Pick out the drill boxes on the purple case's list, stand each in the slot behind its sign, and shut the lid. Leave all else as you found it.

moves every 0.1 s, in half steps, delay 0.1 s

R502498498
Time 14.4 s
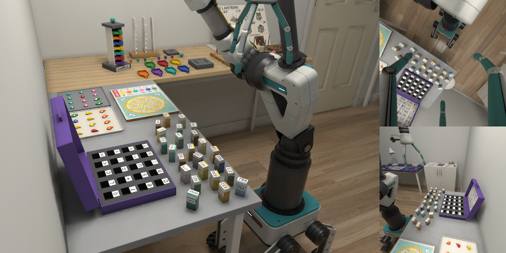C529 R541560455500600500546500411175t500404700i583548700m417548700e498517529

Re487512491
Re476524479
Re468536469
Re471532472
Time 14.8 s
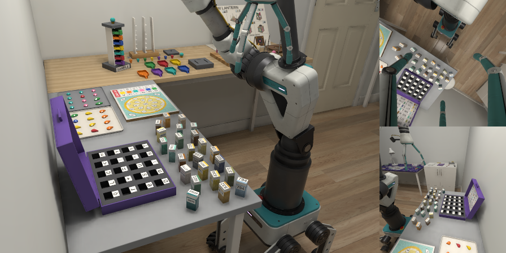C529 R540560455500600500546500411175t500404700i583548700m417548700e496518528

hold
hold
hold
hold
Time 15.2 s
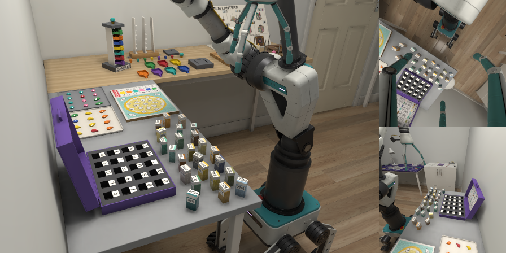C529 R541560455500600500546500411175t500404700i583548700m417548700e493522524

hold
B499502500
B497510500
B494523500
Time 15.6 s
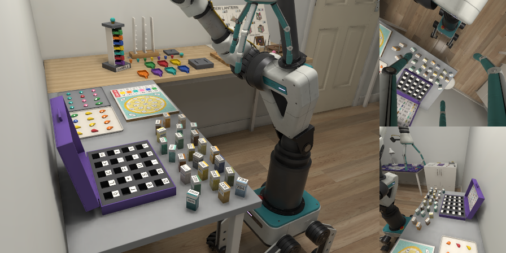C529 R541560455500600500546500411175t500404700i583548700m417548700e494522524

B491538500
B488549500
B485557500
B484561500
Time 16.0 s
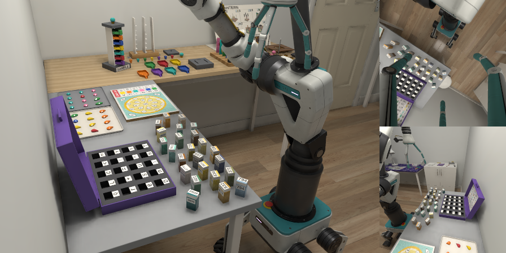C529 R552560442500600500546499411175t500404700i583548700m417548700e504522512

B484561499
B485557499
R498498508 B486551500
B489542500
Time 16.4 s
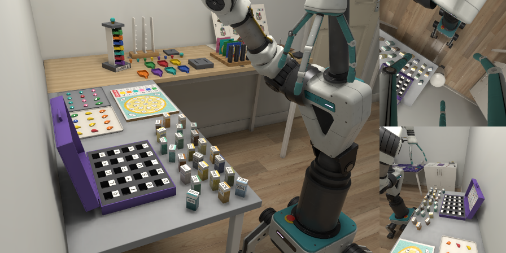C529 R570560421500600500546500411175t500404700i583548700m417548700e521522493

B492530500
B496516500
hold
hold
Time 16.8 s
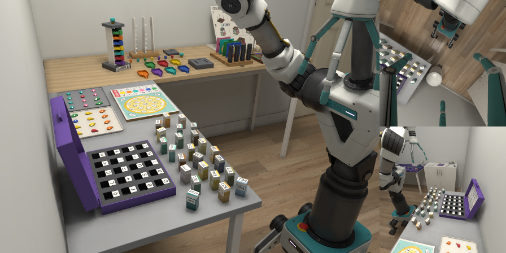C529 R578560413500600500546500411175t500404700i583548700m417548700e530522485

hold
hold
hold
hold
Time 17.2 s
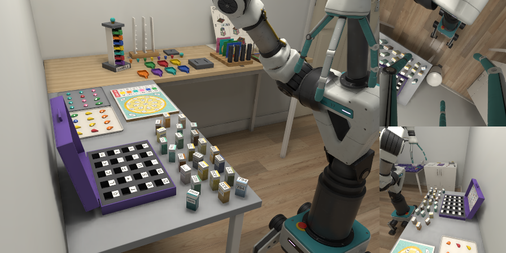C529 R577560415500600500546500411175t500404700i583548700m417548700e529522485

hold
hold
hold
hold
R473504513500506500500t500505500i495497500m505497500
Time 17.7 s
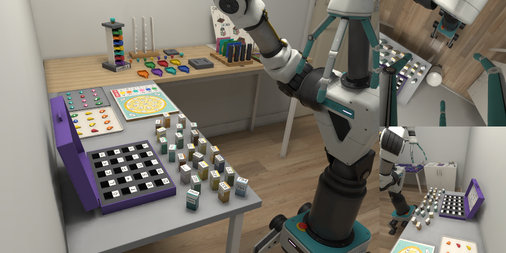C529 R577560414500600500546500411175t500404700i583548700m417548700e530522484

R439510526500512500500t500511500i491495500m509495500
R403516543500518500500t500512500i490494500m510494500
R383520552500522500500t500511500i490495500m509495500
R376522556500524500500t500511500i490495500m510495500e444546584
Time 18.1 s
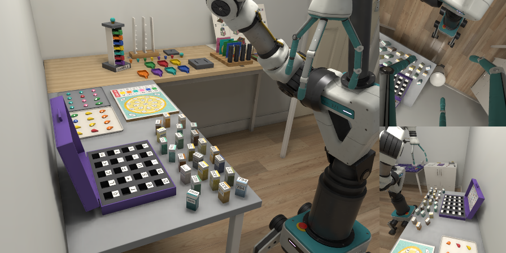C529 R566562419500600500540499408154t500417700i572542700m428542700e525525490

R374522558502526500500t500511500i491495500m509495500e450548586
R372522557502526502500t500511500i491494500m509494500e456548585
R372522555502524502500t500511500i491494500m509494500e468540587
R374522556502524502500t500511500i491494500m510495500e480532590
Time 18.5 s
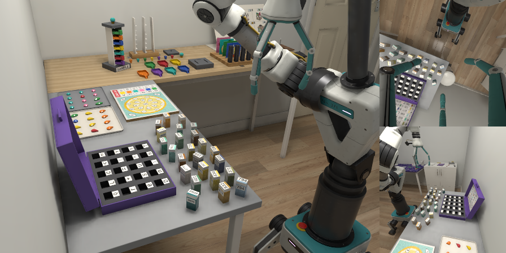C529 R545566429501600500526499403124t500432700i560534700m440534700e517532504

R374522556500524502500t500511500i490495500m510495500e483532582
R374522556500524502500t500511500i490495500m510494500e489530582
R372522555500524502500t500511500i490494500m510494500e493528574
R372520557502526502500t500512500i490494500m510494500e495528566
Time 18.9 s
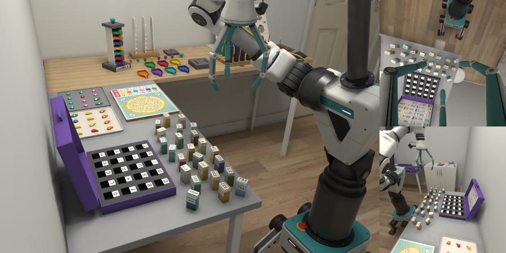C529 R523570438501600500513500401094t500447700i547527700m453527700e514537518

R374520558502526502500t500512500i490494500m510494500e491534555
R374522556502526502500t500512500i490494500m510494500e490534547
R379522555502524502500t500512500i489494500m511494500e492530539
R395518546500520502500t500513500i489494500m511494500e494526531
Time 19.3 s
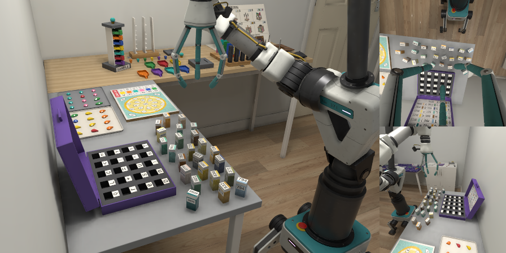C529 R501574448501600500498500400063t500464700i534519700m466519700e513542528

R419512536500516502500t500512500i489494500m511494500e496518522
R450508523t500506500i495497500m505497500e497512514
R478502510t500503500i495497500m505497500
Rt500504499i495497499m505497499
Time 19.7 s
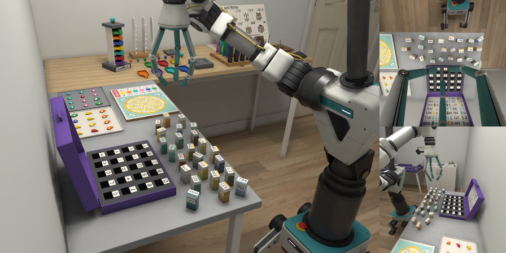C529 R488576454500600500489500401037t500477700i522513700m478513700e512545532

R502496498t500511497i488493496m512493496
Rt500499500i499499500m501499500
Rt500496501
hold
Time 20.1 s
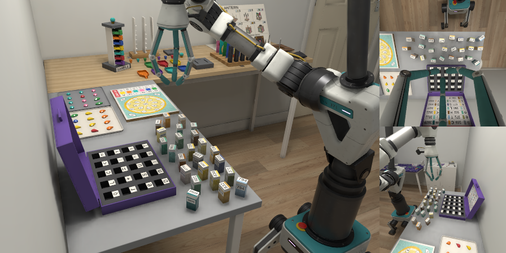C529 R487576454500600500489500401024t500481699i516509699m484509699e513545533

hold
R507496497
R507494497
hold
R505496497
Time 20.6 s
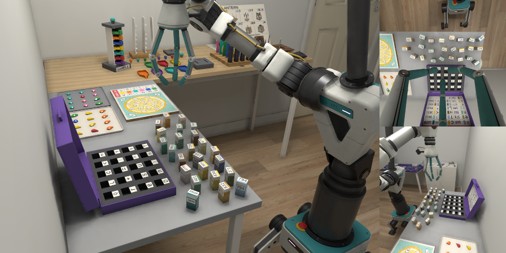C529 R487576454500600500489500401029t500479699i518510699m482510700e513545533

hold
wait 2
R514520513500508500500
R525544530500518500500
R535572548500526500500
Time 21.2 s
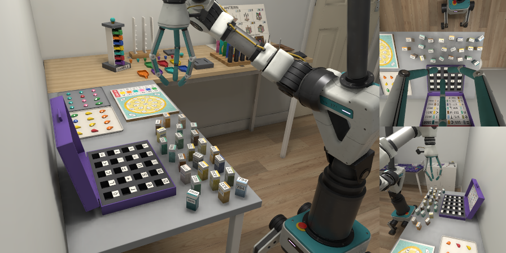C529 R488577454500600500488500401029t500479699i518510699m482510700e513545533

R541586557500532500500
R545594560500534500500e515550587
R547596561500536498500
R547596561500536498500
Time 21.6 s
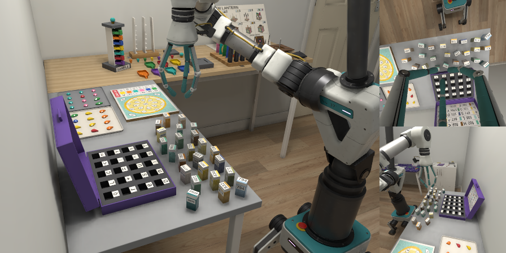C529 R494590463499600500472500404029t500479699i518510699m482510700e514552545

R547598561500536498500
R543602558500536500500
R540602553500534500500
R532594541500532500500e525552558
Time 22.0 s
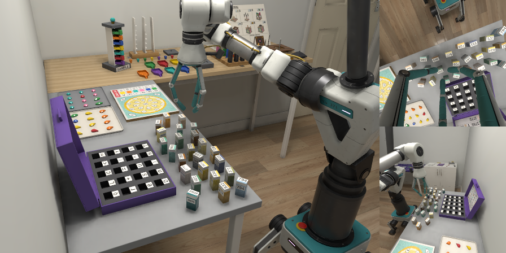C529 R501607473500600500453500412030t500479699i518510699m482510700e518561559

R523582527500526498500
R516560513500518498500
R509542506
hold
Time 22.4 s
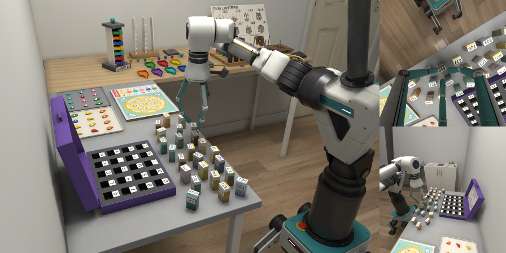C529 R505622479500600500439500421030t500479699i518510699m482510700e521568567

R502506500
hold
hold
hold
hold
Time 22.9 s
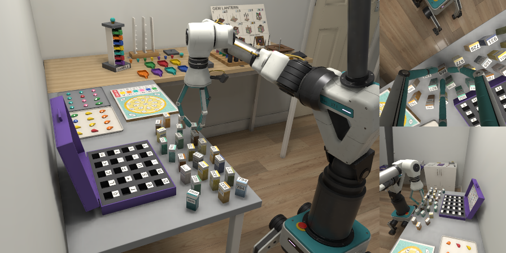C529 R505625479501600500438500422030t500479699i518510699m482510700e521570567

hold
R500498498
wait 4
R504518501
R506536499
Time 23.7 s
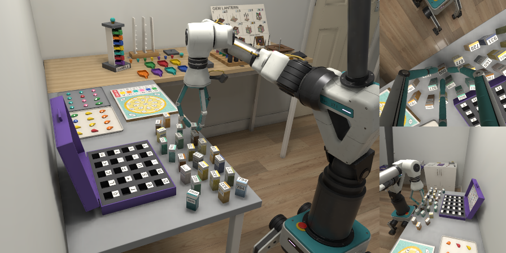C529 R505625479501600500438500422030t500479699i518510699m482510700e521570567

R506546501
R504538499t500502500i498499500m503499500
R504522499t500505500i496498500m504498500
R502510498i496498500m504497500
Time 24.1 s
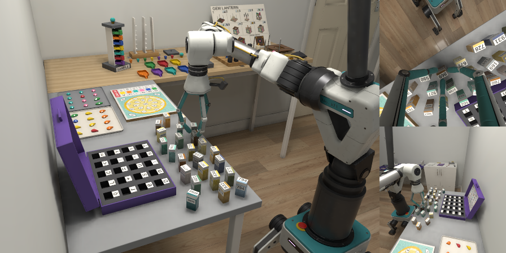C529 R505631479501600500438500422029t500479699i518510700m482510700e521572568

Rt500501500i499500500m501499500
Rt500503499i495497498m506496498
Rt500507497i490494496m511493496
R502490498t500510496i487493495m514492494
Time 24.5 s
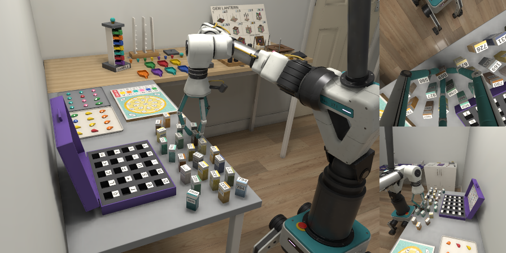C529 R505633479501600500438500422021t500483699i514508699m485509700e521573568

R502464498t500508498i491495497m511493496
R498432498t500505499i494497498m508494497
R486404487e494460478
R467394473t500506498e485450462
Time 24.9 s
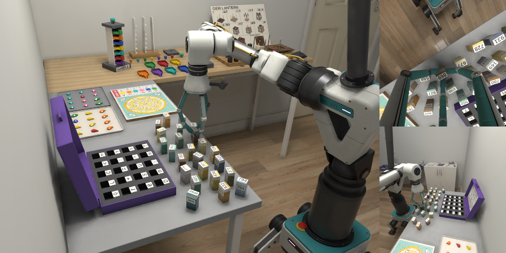C529 R505629479501600500438500422019t500483699i513507698m486509699e521572568

R437418450502498500500e469454441
R412454433e458464424
R394482421e451478412
R388496418500498502500e453484411
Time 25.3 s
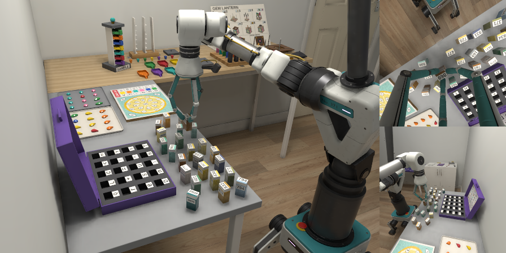C529 R496615473501600500439501421019t500483699i513507698m486508699e517564559

R387498416500496502500t500508498i491496497m510493496e454490405
R388500418t500509497i490495496m511492495e457490403
R399500424i489494496m512491495e464492407
R413500435499498504500
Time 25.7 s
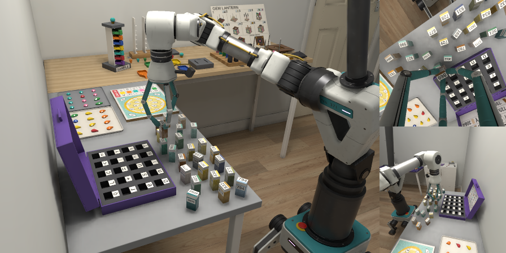C529 R477614459501600501440501420019t500484699i513507698m486508699e509560543

R443504458
R474510478
Rt500505498i494497498m508493497
R502506498
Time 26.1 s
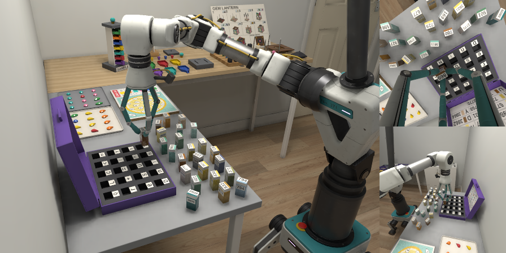C529 R465616451501600501441501420018t500484698i513507698m486508699e505560532

hold
Rt500506499m508494497
hold
R502496500
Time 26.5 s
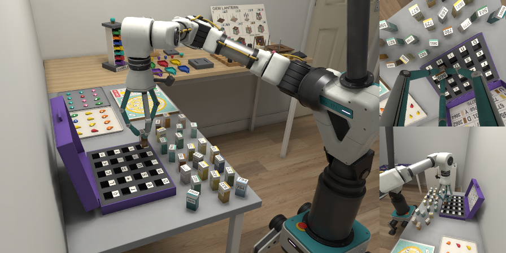C529 R465617451500600500441500420019t500483698i513507698m486508699e505560532

R502506500500498500500
R500524498
R500540498500496500500
R500546498
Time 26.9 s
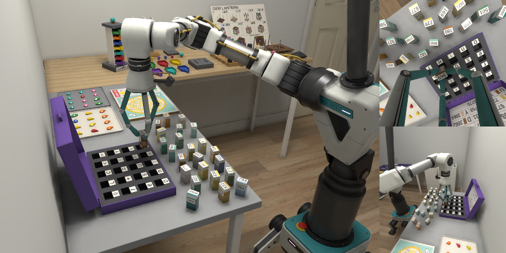C529 R465618451500600500441500419019t500483699i513507698m486508699e505561532

R502544498t500507498i495497499
R504540499
R504536499
R502532498e497514504
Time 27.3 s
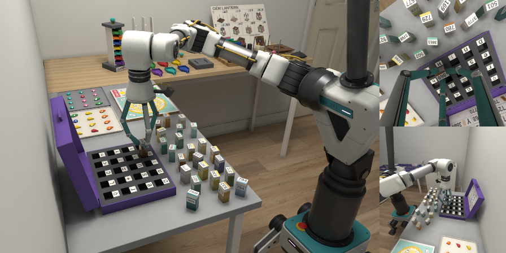C529 R465626450500600500442500418019t500483699i513507699m486508699e504565533

R502524498e499508504
hold
hold
hold
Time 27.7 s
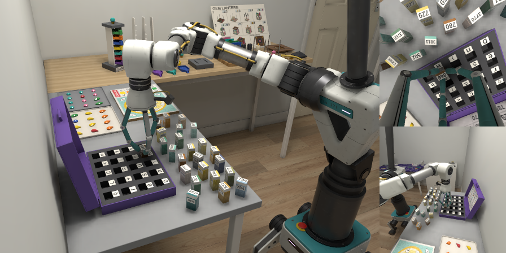C529 R465631450500600500442500418019t500483699i513507699m486508699e504566534

hold
Rt500503499i497498499m504496499
Rt500499500i500500501m500500501
Ri501501500m499500500
Rt500499500i501501500m499501500
Rt500498500i502501499m498501499
Rt500498500
Ri502501500
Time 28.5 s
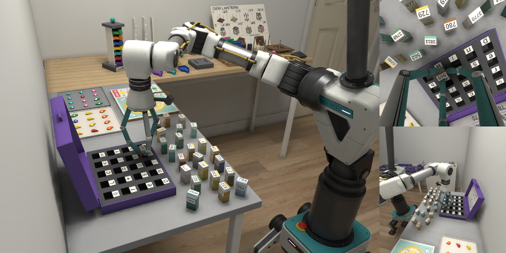C529 R465631450500600500442500418024t500480699i515509699m483509699e504566534

Ri503502500m499501500
R504484501500502500500i503502501
R504464501500506500500t500499501m499501501
R512446500500516500500
R526440503500528500500
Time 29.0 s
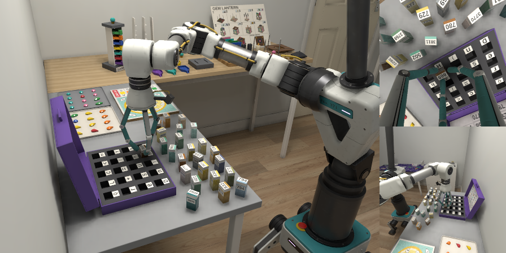C529 R465629450500600500441500419029t500479699i519511699m482511699e504565534

R544452507500536500500
R559472512500542500500
R568490516500544500500
R574502515500544500500e515492536
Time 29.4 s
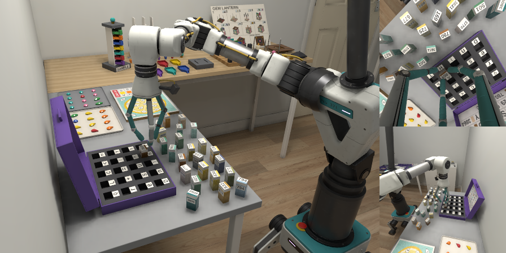C529 R470621451500600500428500431030t500479700i519511700m481511700e506562536

R574504515500542500500
R574504515500542498500
R561508512500534498500
R539514508
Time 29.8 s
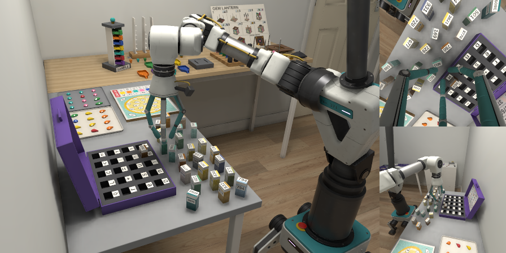C529 R482622454499600500413499451030t500479700i519511700m481511700e508560542

R518514502
hold
R502502498500502500500
hold
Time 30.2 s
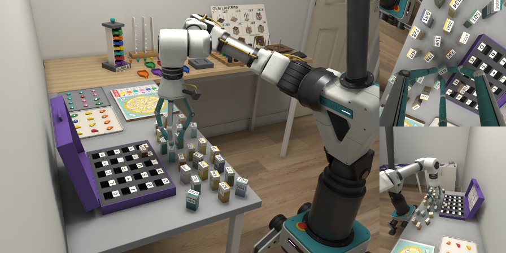C529 R487625455500600500409500459030t500479700i519511700m481511700e509561544

hold
hold
R502520498
R502538498
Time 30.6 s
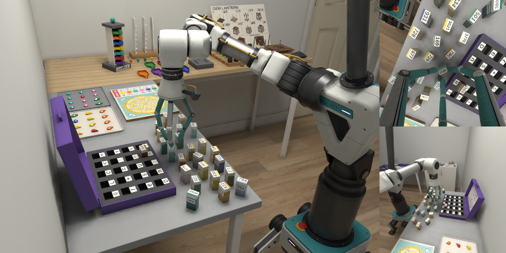C529 R487625455500600500408500460030t500479700i519511700m481511700e509561544

R504548499
R504538499t500504500i497499500m503498500
R504522499t500506500i496497500m505497500
Rt500506500i496497500m505497500
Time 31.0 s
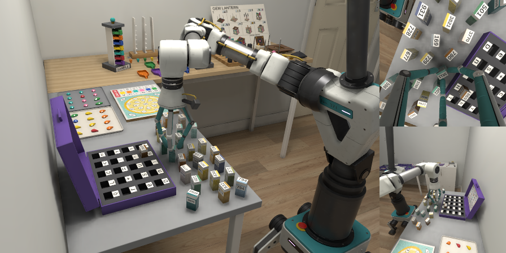C529 R487632455500600500408500460026t500481700i517510700m483510700e508564544

Rt500502499i499499499m502499499
R502500500t500505498i494497498m507495497
R502498500t500509496i489494496m512492495
R502492500t500511496i487493495m514491494
R502464498m513491495e504482499
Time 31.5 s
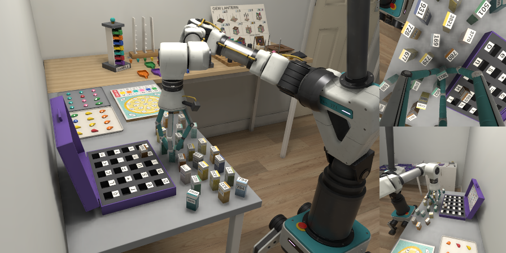C529 R487633455500600500408500460020t500484699i514508699m486509699e508565544

R500434498500498500500i489494496
R497410493500488500500
R489406485502476500500t500506499i493496498m509493497
R473424472502464500500
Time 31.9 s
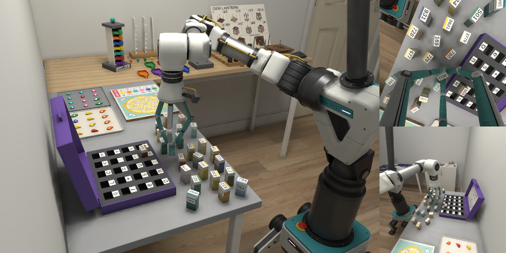C529 R486625455500600500409500458019t500485699i514508698m486509699e509561544

R460448457500456500500t500506498
R447472448500454500500t500507498
R440488445500452500500e479498434
R440496443500452502500
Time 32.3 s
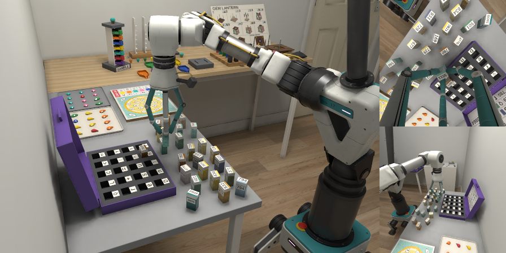C529 R480615449500600500421500439020t500484699i514508699m486509699e507558536

R446500446500456502500
R463506462500468502500
R480514480
hold
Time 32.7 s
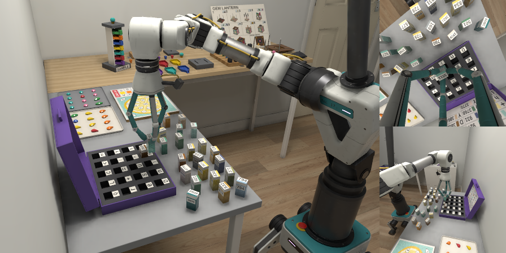C529 R471615441500600500439501421020t500484699i514508699m486509699e504558525

hold
Ri493497498m508492497
hold
hold
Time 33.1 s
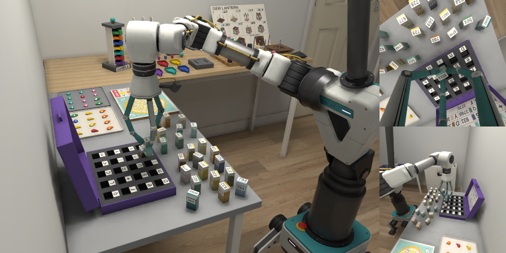C529 R470617440500600500441500419020t500484699i514508699m485509699e504559524

R502516498500498500500
R502534498i493496498m510492496
R502548500
R502546500t500508498i493495498m511492496
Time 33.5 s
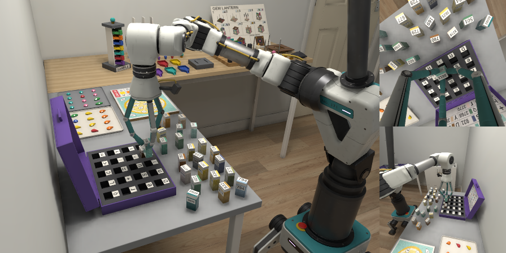C529 R470619440500600500441500419020t500484699i513508699m485508699e503560524

R504542499i493495497
R504536499t500508497i492495497
R502534498t500509497e496514501
R502528500m511492495
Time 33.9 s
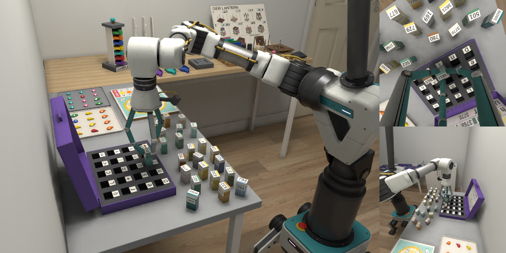C529 R470627440500600500442500419019t500484699i513508699m485508699e502564525

R502518500
hold
hold
hold
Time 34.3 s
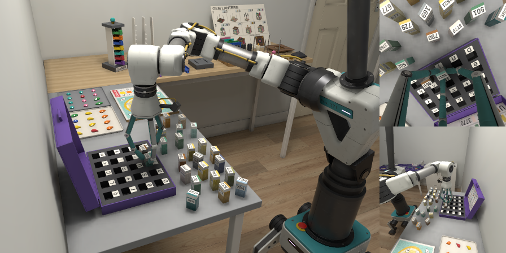C529 R470631440500600500442500419019t500484699i514508699m486508699e502565526

Rt500506498i494496498m508493497
Rt500502499i498499499m503498499
Rt500499500i501500500m499500500
Rt500499500i501501500m499501500
Rt500498500i501501500m498501500
Rt500498500i502501500m498501500
Rt500498500i502501500
Rt500498500i502501500
R504492499m499500500
R504470501t500499500i501501500
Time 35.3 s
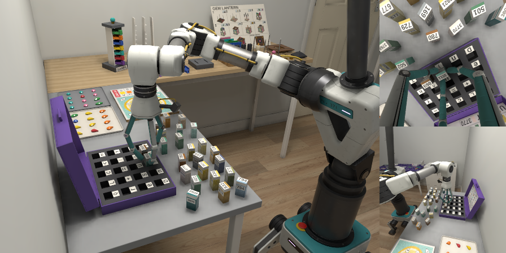C529 R469631440500600500442500419027t500480699i517510699m482511699e502565526

R505448505500502502500
R516440534500506502500
R529450569500508500500t500499500
R539470600500510500500e527504595
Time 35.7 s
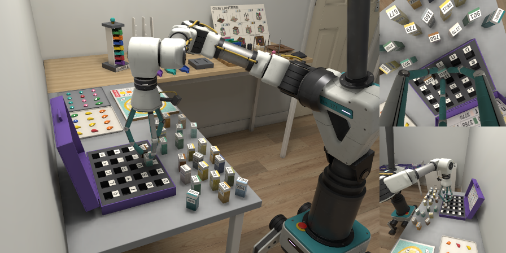C529 R471624442499600500440500420029t500479699i518511699m482511699e504562530

R542490613500512498500e533512607
R541502606500512500500
R537508589500510498500
R525512558
